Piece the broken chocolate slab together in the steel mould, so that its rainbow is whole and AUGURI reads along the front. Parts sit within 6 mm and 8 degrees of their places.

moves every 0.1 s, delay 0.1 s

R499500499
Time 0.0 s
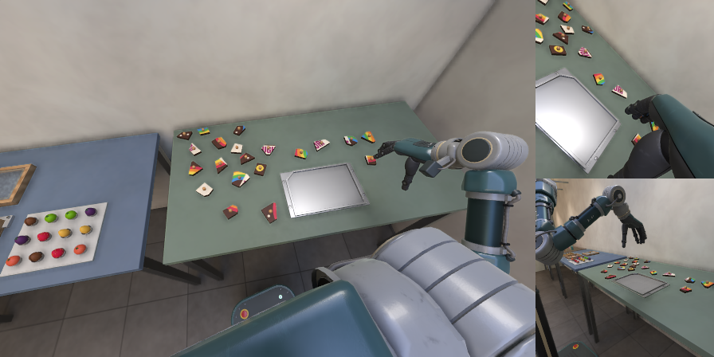C558 R589621334499600500462500593096t515488623i521606624m504606625r487607622l472604602e594613243 E478558

Rm500498500
Ri498500500m500481499r500489501l500498501
Ri496500500m500456485r500458494l502476507
Ri495500500m502444462r502436467l506446496
Rm502457456r503448447l507438468
Ri498500500m502481468r502476454l504461454
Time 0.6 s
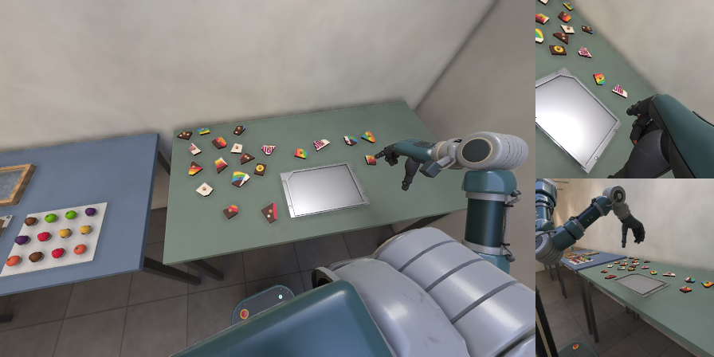C558 R589622334499600499462500593076t515488623i517605624m505553601r488551604l476565606e594613243 E478558

R499499500m501495486r501496475l502487462
Rm500499494r500500493l500501483
Rm500500495
R498500500r500500498l501500498
R495501501500499501500
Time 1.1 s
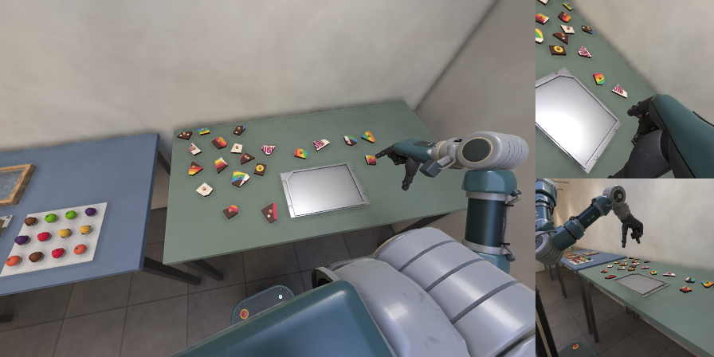C558 R589622334499600499462500593072t515488623i516605624m506543576r490540568l478539561e594613243 E478558

R490504504500498502500
R485507508500497504500
R478509511500496505500e493508512
R471510514500495507500e490510516
R464512517500493508500e488511518
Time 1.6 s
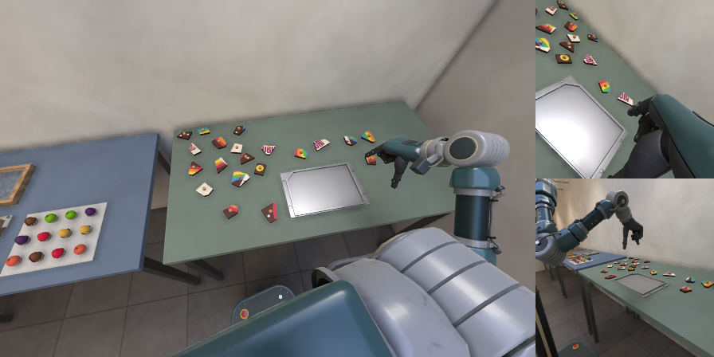C558 R582625337493600499458498591072t515488623i516605624m506544574r490540566l479539560e592615245 E478558

R458513520500492509500e487510521
R451513522500490510500e485511524
R444511523500489511500e482511527
R437509523501488511500e480511530
R430507523501487511500
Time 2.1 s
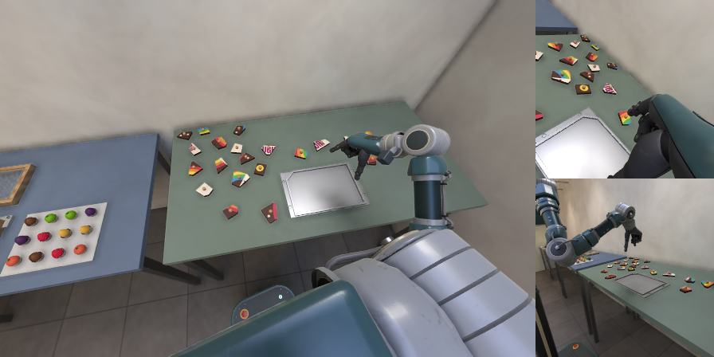C558 R558631348477597496444490583072t515488623i516605624m506544574r490540566l479539560e585620256 E478558

R425504521501485511500
R420499519501484511500
R417496516501483510500e474502539
R414492513502482509500e473499541
R414490508502482507500e473496541
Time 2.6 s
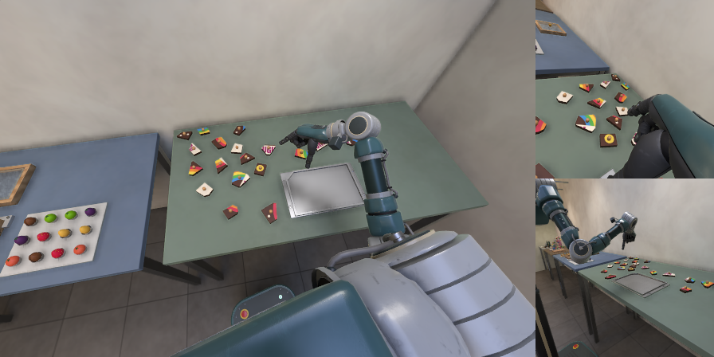C558 R518632357462592488427478564072t515488623i516605624m506544574r490540566l479539560e573624274 E478558

R414487504503482505500e472493542
R416485499503482504500e472489542
R420485495504482502500e471485541
R425486491504482500500e472482539
R431486489505483499500e473479538
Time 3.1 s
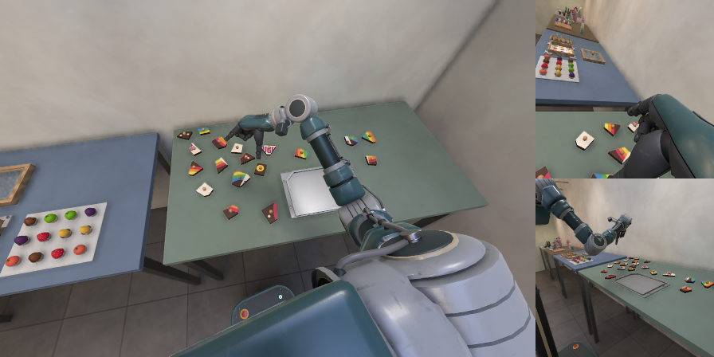C558 R476625358462590479412471537072t515488623i516605624m506544574r490540566l479539560e559619295 E478558

R437488488506484497500e474477536
R444490487506485496500e476474534
R452493488506487494500e477472531
R459496489507489493500e479472528
R465497491508490493500e480472525
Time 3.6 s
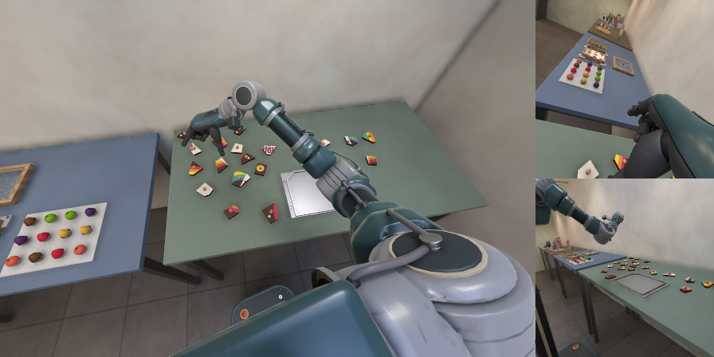C558 R448621352475595479403476509072t515488623i516605624m506544574r490540566l479539560e546607313 E478558

R472499493508491493500e483472522
R478500497507492493500e484472519
R483501499507494493500e486473517
R486501501507495493500e487475514
R490501501507496493500e489478512
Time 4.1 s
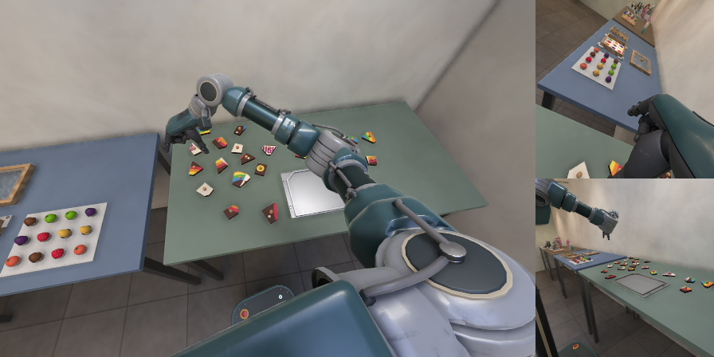C558 R437621351490599489401489493072t515488623i516605624m506544574r490540566l479539560e538593324 E478558

R493500502506497494500e491480510
R495500503505498495500e493484507
R497500503504499497500e494488505
R498500502503499498500
R499500501502499498500
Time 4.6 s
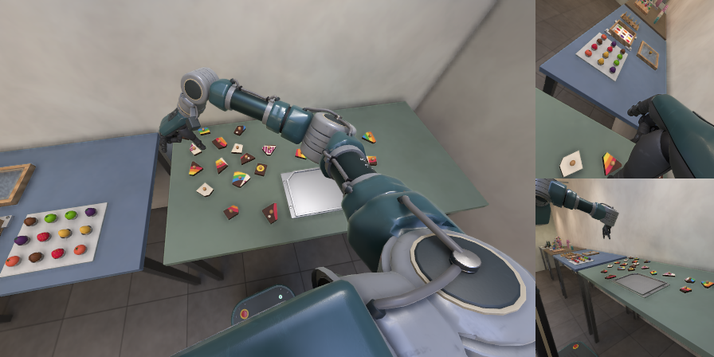C558 R434622353499600498401499488072t515488623i516605624m506544574r490540566l479539560e534584328 E478558

hold
hold
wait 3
R499499496
hold
hold
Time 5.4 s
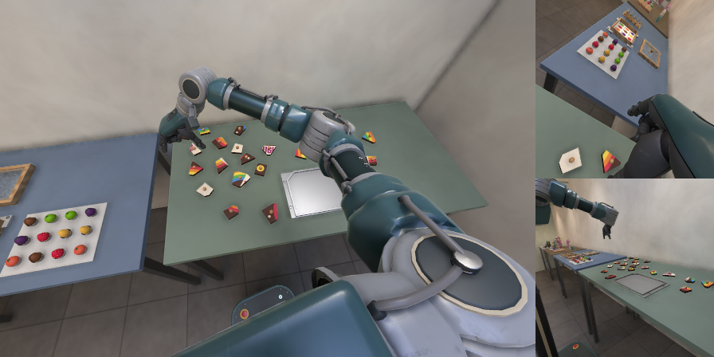C558 R434622353500600499401500487072t515488623i516605624m506544574r490540566l479539560e533583328 E478558

hold
R499500498
R499504498e500503501
R499510498e500509501
R500516499e500516501
R500520499e499521500
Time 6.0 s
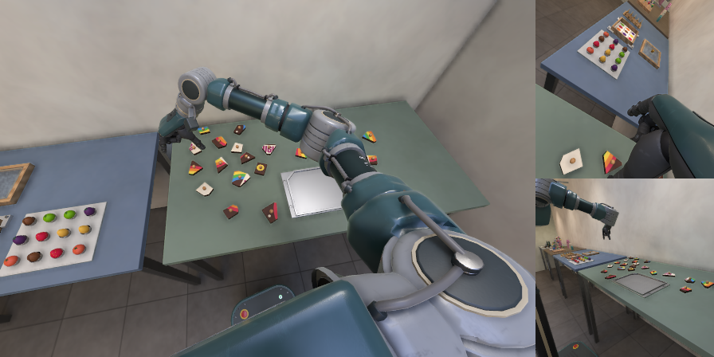C558 R434622353500600499401500487072t515488623i516605624m506544574r490540566l479539560e533583329 E478558

R500525499e499525499
R499529498e499527498
R499527498e499525499
R499525498e499524499
R500521499e500522500
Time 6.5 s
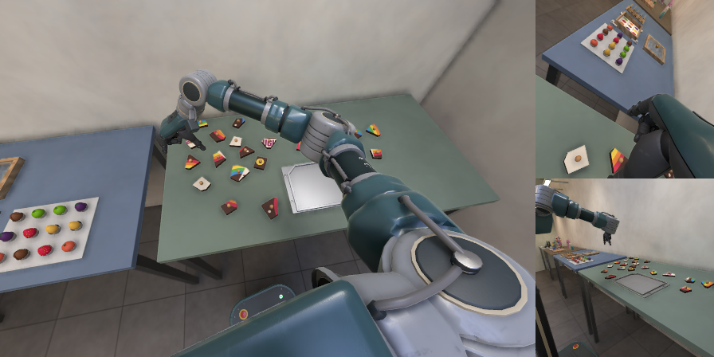C558 R434623353500600499401500487072t515488623i516605624m506544574r490540566l479539560e533584328 E478558

R500521499e500523500
R500523499e499523500
R499522498e499523500
R499522498e499523500
R499522498e499524500
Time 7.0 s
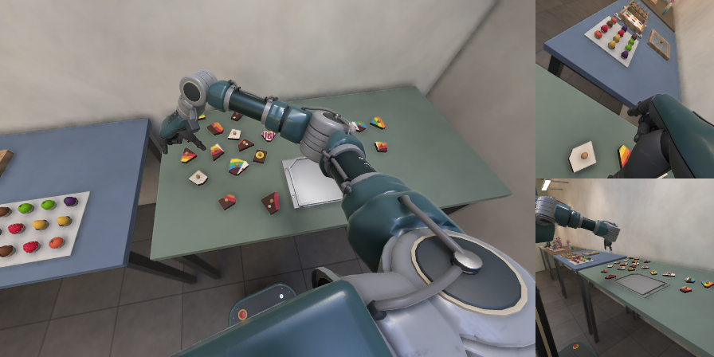C558 R434624353500600499401500487072t515488623i516605624m506544574r490540566l479539560e533584328 E478558

R500525499e499525499
R500524499e499524499
R499521499e499522500
R499521498e499522500
R499521498e500522500
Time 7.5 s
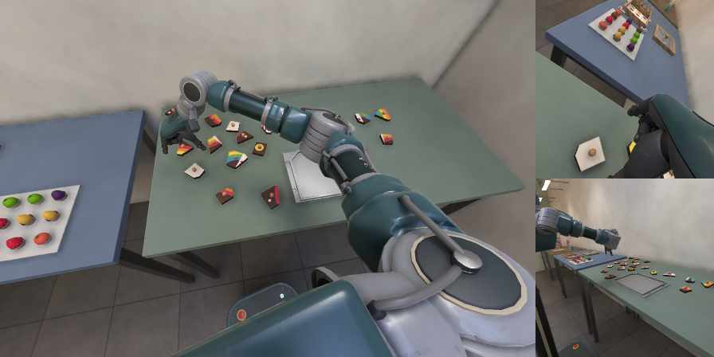C558 R434624353500600499401500487072t515488623i516605624m506544574r490540566l479539560e533583328 E478558

R500522498e500523500
R500520499e500522501
R500515499e500520501
R499509499
hold
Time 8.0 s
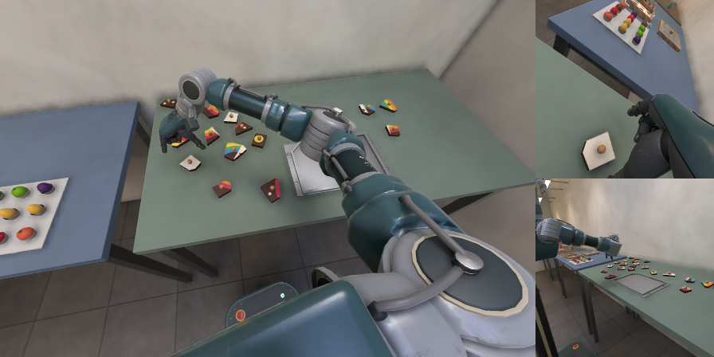C558 R434622353500600499401500487072t515488623i516605624m506544574r490540566l479539560e533582329 E478558

hold
R500501498
hold
hold
R500501498
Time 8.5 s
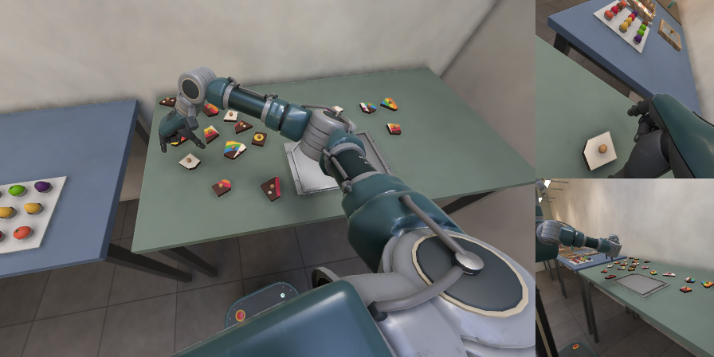C558 R434622353500600499401500487072t515488623i516605624m506544574r490540566l479539560e533582329 E478558

R499505497t500506501i499495501
R499509497500500501500t500511501i499489501
R499513497t500512501i500489501
R500514498t500513500i500488500
R499514498t500513500i500487500
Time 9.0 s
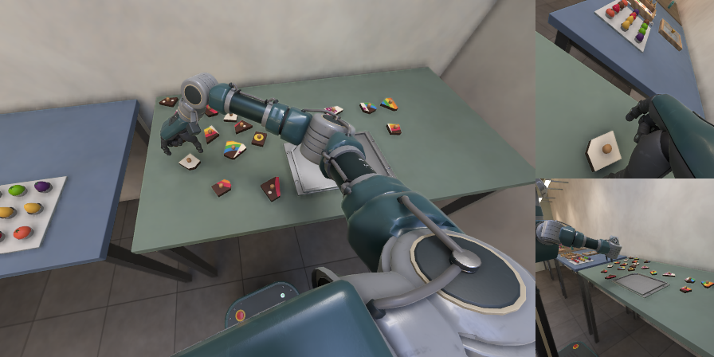C558 R434626353499600499401499487055t515499624i515594625m506544574r490540566l479539560e533584328 E478558

R499513498t500513500i500487500
Rt500514500i500487500
R500502499t500512500i500488500
Rt500510500i500488500
Rt500508500i500495500
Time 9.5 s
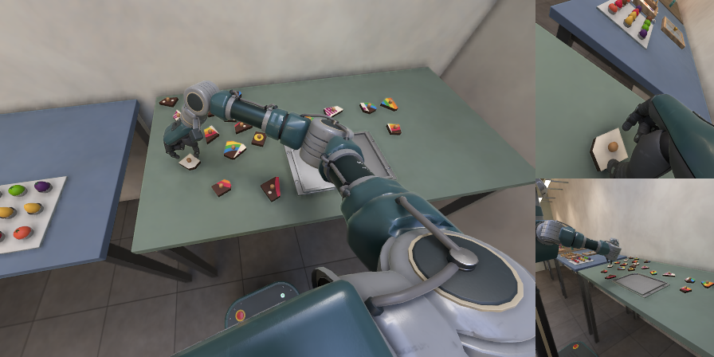C558 R434630353499600499401499487025t515519624i515574625m506544574r490540566l479539560e533586327 E478558

Rt500503500i500495500
Rt500503500i500497500
Rt500501500i500498500
Rt501512497i501489497m500500498r500501498l500500498
R499502498t500501500i500499500m501500500r500501500l500500499
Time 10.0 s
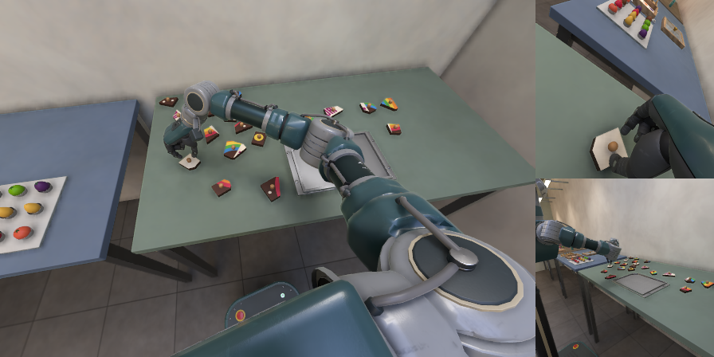C558 R434630353499600499401499487016t515524624i515568625m506543574r490540566l479539560e533586327 E478558

R499507499t500504499i500496499m501500500
R499511499501500499500t500501500i500498500m500500498r500500498l500501498
R499511499t500501501i500499501m499500501r500500501l500500501
R499509498t500501501i500499501r500500501
R500506499t500502501i500499501
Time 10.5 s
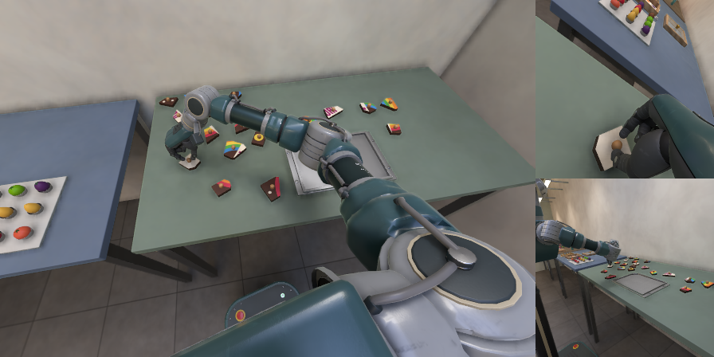C558 R434634353500600500401500487008t516530624i516563625m506543573r490540565l479539559e532588326 E478558

Rt500504500i500496500
R500500499t499505500i500495500
Rt499505500i500495500
Rt499500500
Rt501504498i501496498m500500499r500500499l500500499
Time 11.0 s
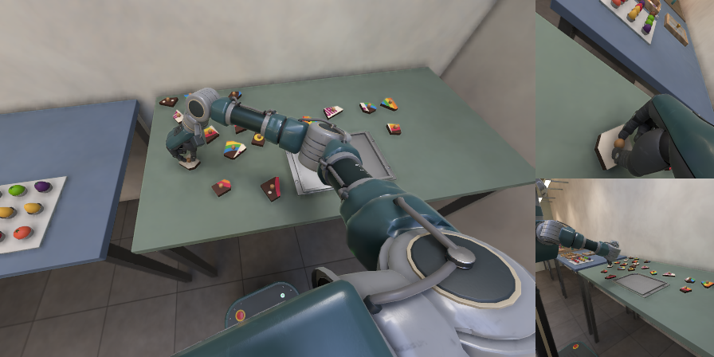C558 R434635353500600500401500487003t515533625i516560626m506543574r490540566l479539560e532588326 E478558

Rt501507497i501493497m500500497r500500497l501500497
Ri501494498
R500498499t501508498i501494498m500500497r500500497
R501491499500501500500m500500497r500500497l501500497
R504482499500503500500m500500497
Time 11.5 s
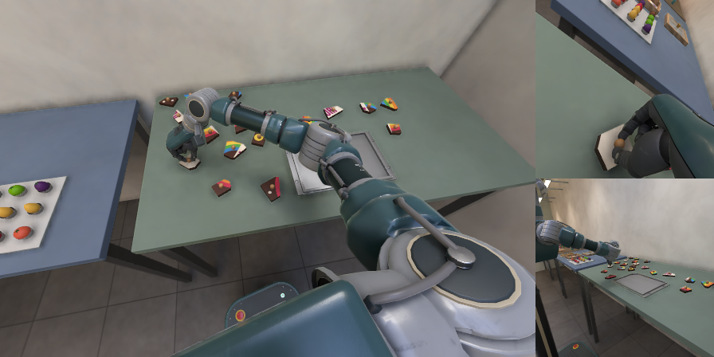C558 R434635353500600500401500487002t515534624i516558625m506544571r490540563l479539557e532588326 E478558

R517473501500508500500m500500497r500500497
R532469504500514500500i501493498m500500497r500500497l500501498
R547476507500521500500
R556488507500525500500m500500497r500501498e559495495
R561498505500527500500
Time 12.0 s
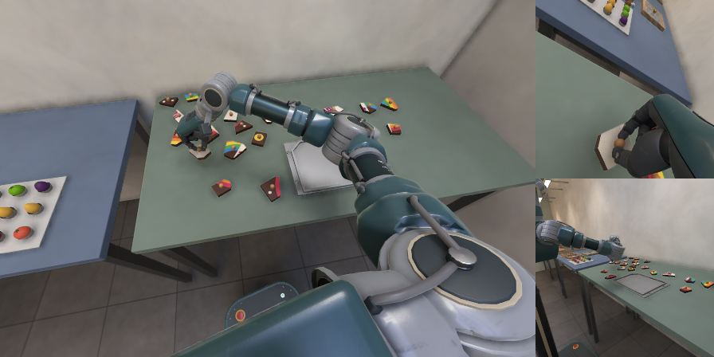C558 R449623355500600500401500510002t515534624i516559625m506544567r490540559l479540553e546585328 E478558

R561499505500527500500m500501498l500501499
R561500503499527500500
R561500502499527500500r499501499
R562500501500527500500
R562500499500527499500
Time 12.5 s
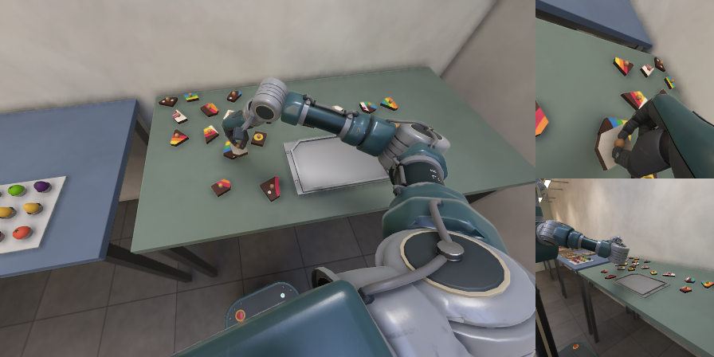C558 R480623358499600499416499555003t515534624i516559625m506545565r490541558l479541552e576583319 E478558

R562499498500527499500
R561500497500527500500
R561500496500527500500
R561500495500526500500
R562499493499526499500
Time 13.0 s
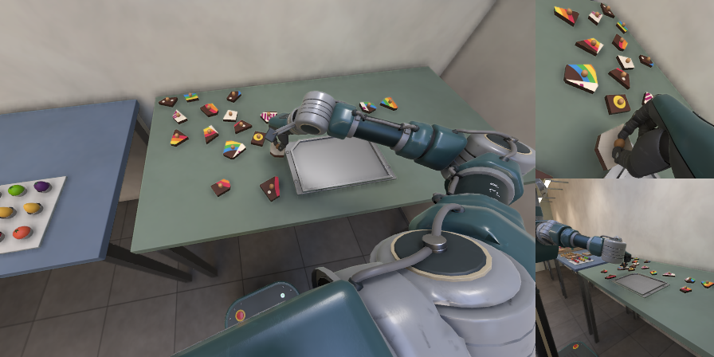C558 R511623358499600500451499587003t515534624i516559625m506545565r490542558l479541552e599574305 E478558

R562500492499526499500
R562499491500526500500
R561500490500526500500
R561499488500526500500
R561500488500526499500
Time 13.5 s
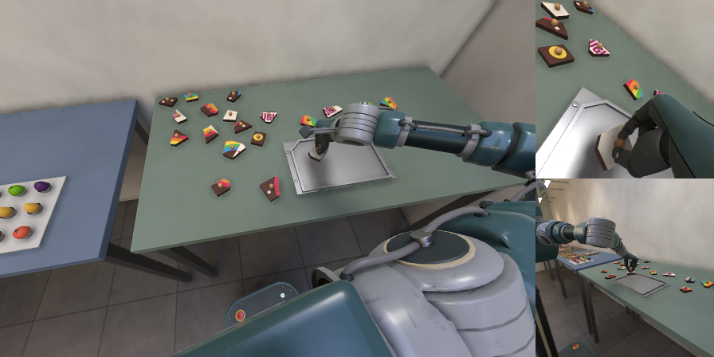C558 R543623355499600500494500600003t515534624i516559625m506545565r490542558l479541552e613554289 E478558

R561499487500525499500e509458472
R561500485499525500500
R561499485500525500500
R559501484500524500500
R550505486500521500500
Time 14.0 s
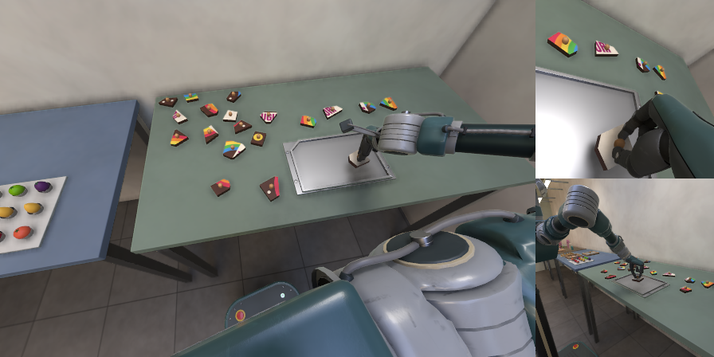C558 R574623348499600500538500593003t515534624i516559625m506545565r490542558l479541552e617534276 E478558

R540510488500517499500
R524514492500510499500
R512516496499505499500
R502511498
hold
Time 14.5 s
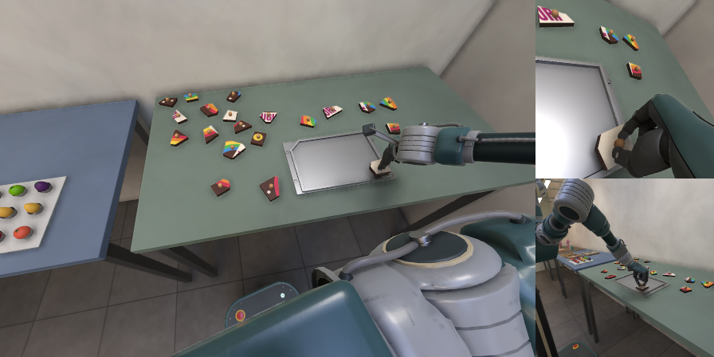C558 R589629344500600500556501583003t515534624i516559625m506545565r490542558l479541552e617529272 E478558

R499499499
hold
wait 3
R499499500
hold
R499499500
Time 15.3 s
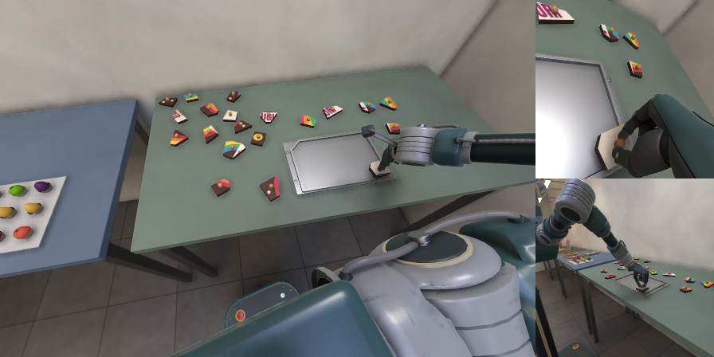C558 R589630345500600499556500583003t515534624i516559625m506545565r490542558l479541552e617530273 E478558

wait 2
R499499499501500500500
R498499500502501500500
R497498500502502500500
R497500500502502500500
R498503500
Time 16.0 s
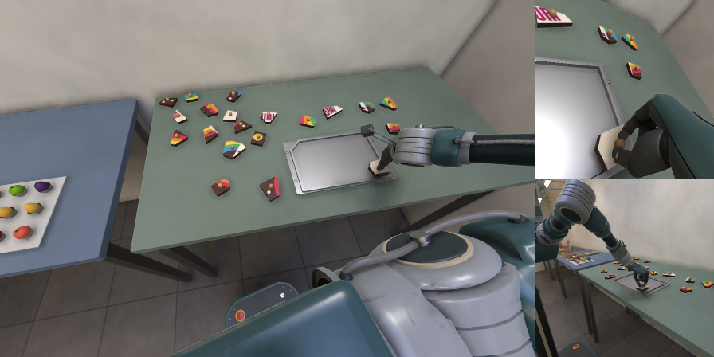C558 R589629345500600502558499582003t515534624i516559625m506545565r490542558l479541552e617530273 E478558

R499505499
R500505499
R500505498
R501504497
R501503497
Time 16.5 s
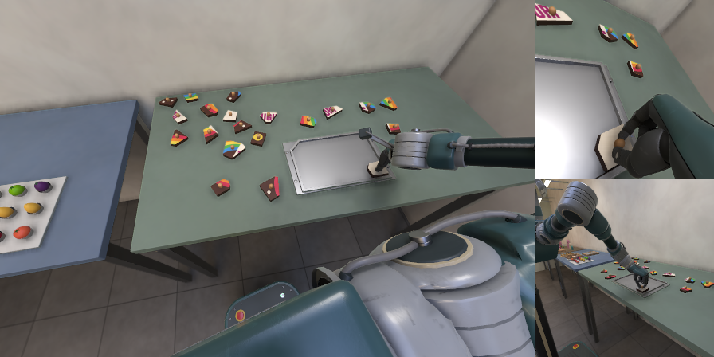C558 R589632345500600502558498582003t515534624i516559625m506545565r490542558l479541552e617532274 E478558

R502501497
hold
Rt502507498
hold
hold
